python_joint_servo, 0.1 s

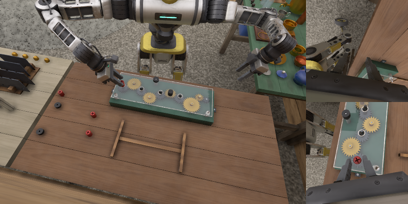R joints 104 76 -107 123 -62 68 -60, 333 -208 946, -9 51 -86, 99 17 0, 32. L joints 129 110 -118 123 -74 99 -74, 260 373 948, -3 -37 -93, 100 -9 0, 48. Torso joints 378. Base. Camera 809 -50 1559, -51 0 -86, -4 100 2
right.servo_j([1.815, 1.330, -1.869, 2.144, -1.089, 1.187, -1.050])
right.gripper.move(0.032)
left.servo_j([2.258, 1.913, -2.068, 2.149, -1.286, 1.728, -1.300])
left.gripper.move(0.048)
torso.move(0.378)
base.move(0.000, 0.000, 0.000)

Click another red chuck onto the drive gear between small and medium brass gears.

right.servo_j([1.843, 1.427, -1.829, 2.097, -1.064, 1.299, -1.103])
right.gripper.move(0.038)
